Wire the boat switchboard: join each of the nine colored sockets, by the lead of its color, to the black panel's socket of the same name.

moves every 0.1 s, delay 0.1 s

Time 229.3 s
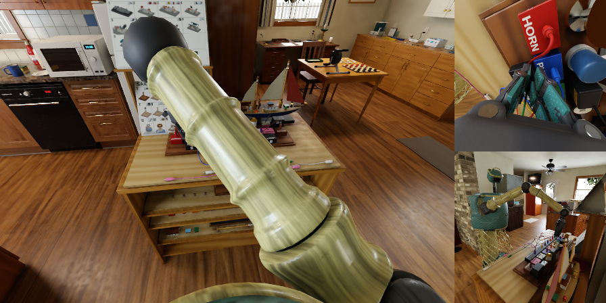C540 R449634443522597490546499589014e466521347 E471539

R500499500
R498491500
R495480501
R492467503
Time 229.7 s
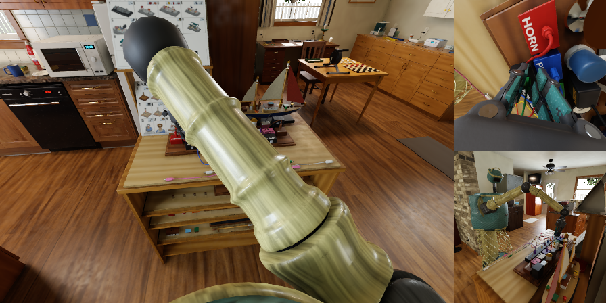C540 R448631443522597490546499589019e466520346 E471539

R492459504500499500500
R495458503496493501500
R499463501492487502500
R504473501491485502500
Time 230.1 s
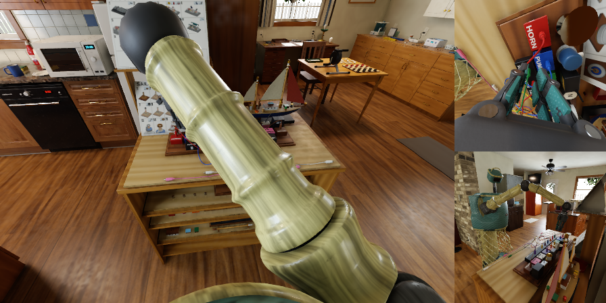C540 R445614445522597488540503592019e470515346 E471539

R508482499490485502500
R510488497490484502500
R513489497490484502500
R515490496490484502500
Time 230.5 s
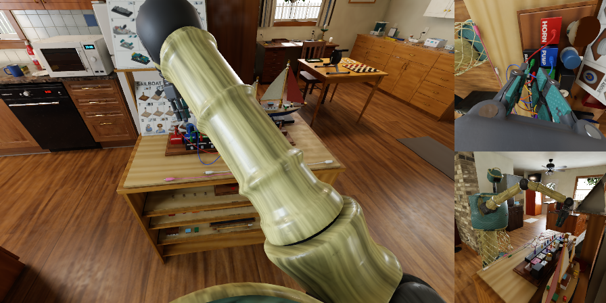C540 R449607444523595480517517597019e476513349 E471539

R517492496491485502500
R518494495491485502500
R520494494490484502500
R523495494490484502500
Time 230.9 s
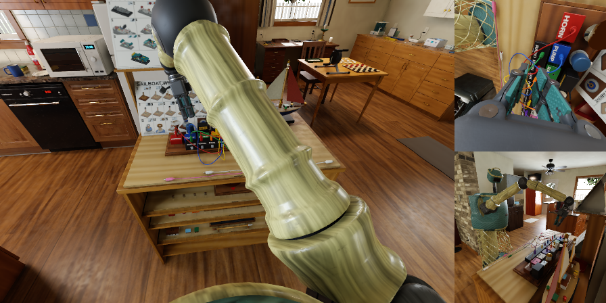C540 R456603442526593472493531595019e483510352 E471539

R524497493490484502500
R525499493491485502500
R526499493491485502504
R528500493490484502500
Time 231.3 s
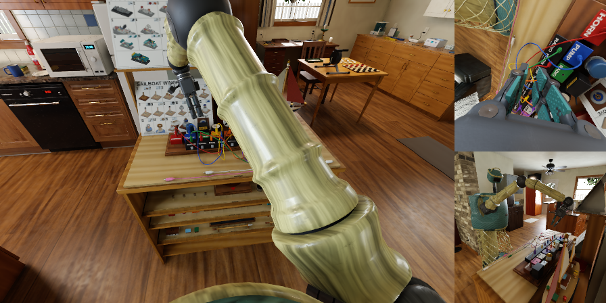C540 R467602439530589466471543586020e489507354 E471539

R529501492490484502500
R531503492490484502503e520492505
R531503492491484502506
R532504491491484502500
